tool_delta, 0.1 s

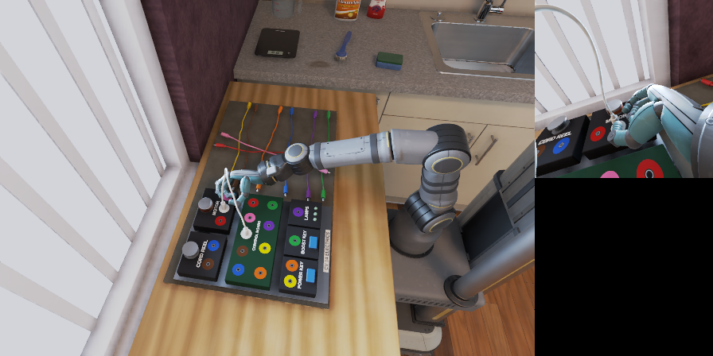R -112 661 437, -53 48 -70, -79 2 62, 9, tips 16 21 91, 15 54 92, 4 31 74. Base. Camera 1623, 0 79 61, 100 1 0

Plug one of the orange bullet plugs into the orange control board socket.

R502500485500500500502t498502500i500502500m501503491 B500500500
